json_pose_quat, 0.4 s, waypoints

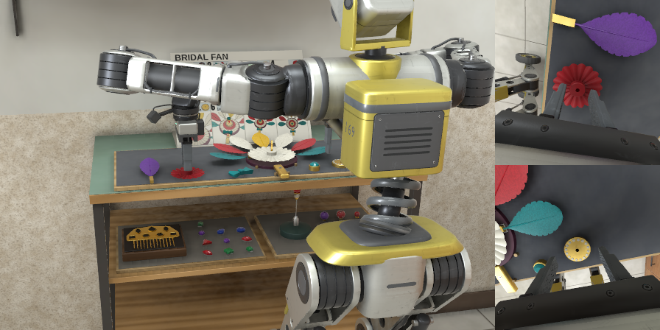R 387 -86 61, 0 0 -100, -2 -100 0, 70. L 400 336 43, 0 0 -100, 100 -2 0, 38. Base. Camera -1064 510 561, 92 -21 -34, -22 -98 1
{"right": {"position": [0.387, -0.086, 0.061], "rotation": [0.001, -1.000, 0.009, -0.002], "gripper": 0.070}, "left": {"position": [0.400, 0.336, 0.043], "rotation": [0.001, 0.714, 0.700, -0.001], "gripper": 0.038}, "base": [0.000, 0.000, 0.000]}

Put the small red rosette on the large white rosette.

{"right": {"position": [0.388, -0.086, 0.062]}, "left": {"position": [0.401, 0.335, 0.029], "rotation": [0.005, 0.714, 0.700, 0.002], "gripper": 0.035}}
